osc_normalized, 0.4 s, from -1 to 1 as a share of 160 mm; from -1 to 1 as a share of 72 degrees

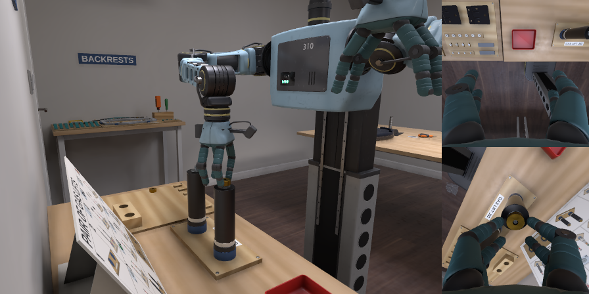R 429 63 202, 0 0 -100, 79 61 0, 34, tips 19 -25 131, 19 26 131, -19 25 131, -19 -25 131. L 321 372 412, 0 0 -100, 0 -100 0, 112, tips 19 66 131, 19 -66 131, -19 -66 131, -19 66 131. Base. Camera 758 632 416, -50 -84 -21, -86 51 0

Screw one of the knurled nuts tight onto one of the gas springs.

[0.019, 0.095, -0.003, -0.001, 0.003, 0.702, 0.39, 0.000, 0.000, 0.000, 0.000, 0.000, 0.000, 0.000, 0.000, 0.000, 0.000, 0.000, 0.000, 0.000, 0.000, 0.000, 0.000, 0.000, 0.000, -1.00, 0.000, 0.000, 0.000, 0.000, 0.000, 0.000, 0.000, 0.000, 0.000, 0.000, 0.000, 0.000, 0.000, 0.000, 0.000]
